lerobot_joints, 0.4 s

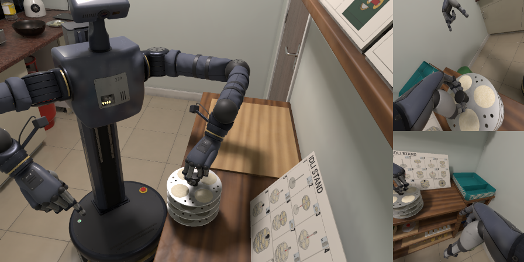R joints 118 84 -109 118 -81 52 -142, 484 -286 1022, -4 45 -89, 100 8 0, 64, tips 17 -7 125, 15 99 126, 6 44 74, -10 40 66, -21 37 55. L joints 95 36 -91 91 109 -58 -26, 553 59 968, -1 0 -100, -24 97 0, 26, tips 15 -26 124, 24 -67 125, 6 -67 125, -10 -42 57, -22 -41 51. Torso joints 631. Base. Camera 1060 -374 1617, -62 52 -58, 61 79 5
{"right_j1.pos": 117.9, "right_j2.pos": 84.0, "right_j3.pos": -108.8, "right_j4.pos": 117.9, "right_j5.pos": -81.5, "right_j6.pos": 51.9, "right_j7.pos": -142.3, "right_grip.pos": 66, "right_thumb_x.pos": 16.5, "right_thumb_y.pos": -7.3, "right_thumb_z.pos": 124.5, "right_index_x.pos": 14.6, "right_index_y.pos": 98.8, "right_index_z.pos": 125.8, "right_middle_x.pos": 6.2, "right_middle_y.pos": 43.8, "right_middle_z.pos": 74.4, "right_ring_x.pos": -9.8, "right_ring_y.pos": 40.2, "right_ring_z.pos": 65.8, "right_little_x.pos": -20.8, "right_little_y.pos": 37.2, "right_little_z.pos": 54.5, "left_j1.pos": 94.6, "left_j2.pos": 36.1, "left_j3.pos": -91.0, "left_j4.pos": 90.7, "left_j5.pos": 109.1, "left_j6.pos": -57.9, "left_j7.pos": -25.8, "left_grip.pos": 27, "left_thumb_x.pos": 15.3, "left_thumb_y.pos": -26.5, "left_thumb_z.pos": 124.0, "left_index_x.pos": 24.1, "left_index_y.pos": -67.2, "left_index_z.pos": 125.1, "left_middle_x.pos": 6.3, "left_middle_y.pos": -67.3, "left_middle_z.pos": 124.9, "left_ring_x.pos": -10.3, "left_ring_y.pos": -41.9, "left_ring_z.pos": 56.6, "left_little_x.pos": -21.7, "left_little_y.pos": -41.5, "left_little_z.pos": 50.8, "t1.pos": 631.1, "forward.pos": 0.0, "left.pos": 0.0, "turn_left.pos": 0.0}

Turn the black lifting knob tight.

{"right_j1.pos": 117.9, "right_j2.pos": 84.2, "right_j3.pos": -108.9, "right_j4.pos": 118.0, "right_j5.pos": -81.6, "right_j6.pos": 51.8, "right_j7.pos": -142.3, "right_grip.pos": 66, "right_thumb_x.pos": 16.7, "right_thumb_y.pos": -7.1, "right_thumb_z.pos": 124.6, "right_index_x.pos": 14.6, "right_index_y.pos": 99.3, "right_index_z.pos": 125.6, "right_middle_x.pos": 6.2, "right_middle_y.pos": 43.8, "right_middle_z.pos": 74.5, "right_ring_x.pos": -9.9, "right_ring_y.pos": 40.3, "right_ring_z.pos": 65.5, "right_little_x.pos": -20.5, "right_little_y.pos": 37.3, "right_little_z.pos": 54.3, "left_j1.pos": 88.7, "left_j2.pos": 21.7, "left_j3.pos": -81.2, "left_j4.pos": 64.6, "left_j5.pos": 121.7, "left_j6.pos": -91.1, "left_j7.pos": -80.0, "left_grip.pos": 11, "left_thumb_x.pos": 16.0, "left_thumb_y.pos": -42.3, "left_thumb_z.pos": 119.6, "left_index_x.pos": 23.0, "left_index_y.pos": -59.3, "left_index_z.pos": 123.1, "left_middle_x.pos": 6.1, "left_middle_y.pos": -60.3, "left_middle_z.pos": 122.7, "left_ring_x.pos": -10.5, "left_ring_y.pos": -41.9, "left_ring_z.pos": 56.7, "left_little_x.pos": -21.3, "left_little_y.pos": -41.5, "left_little_z.pos": 50.6, "t1.pos": 632.1, "forward.pos": 0.0, "left.pos": 0.0, "turn_left.pos": 0.0}
